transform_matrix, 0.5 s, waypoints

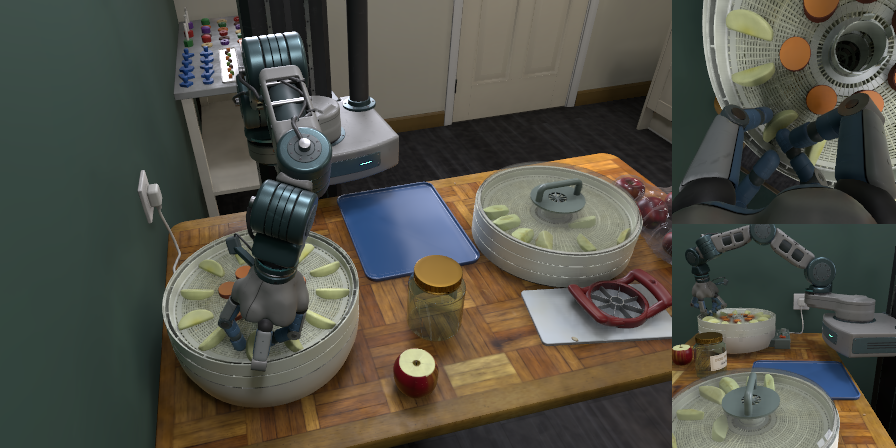R 634 -248 134, -9 -22 -97, 32 92 -24, 13, tips 0 -33 161, 21 0 125, 0 -2 148, -21 0 125. Base. Camera 1193 -274 772, -77 21 -60, 31 95 -5
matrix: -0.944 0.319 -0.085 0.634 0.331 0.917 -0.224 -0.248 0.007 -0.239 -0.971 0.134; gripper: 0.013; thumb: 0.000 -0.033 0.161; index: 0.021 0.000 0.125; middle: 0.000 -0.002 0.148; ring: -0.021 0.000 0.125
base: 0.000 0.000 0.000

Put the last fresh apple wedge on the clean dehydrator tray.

matrix: -0.942 0.327 -0.082 0.634 0.337 0.914 -0.227 -0.249 0.000 -0.241 -0.971 0.130; gripper: 0.000; thumb: 0.000 -0.032 0.161; index: 0.020 0.000 0.124; middle: 0.000 -0.006 0.146; ring: -0.020 0.000 0.124
